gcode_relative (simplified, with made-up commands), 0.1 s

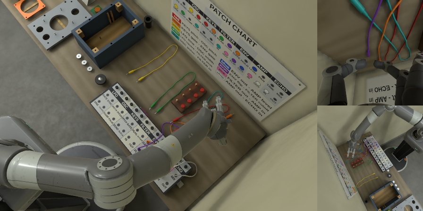R 682 -425 58, 36 -16 -92, 58 81 8, 16, tips 0 -21 158, 30 123 158, 0 19 160, -30 125 157. Base. Camera 311 -425 1184, 23 22 -95, 66 -75 -2

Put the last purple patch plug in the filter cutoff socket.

G91 G1 X0.0 Y0.0 Z0.0 A0.0 B0.0 C0.0 S16.1
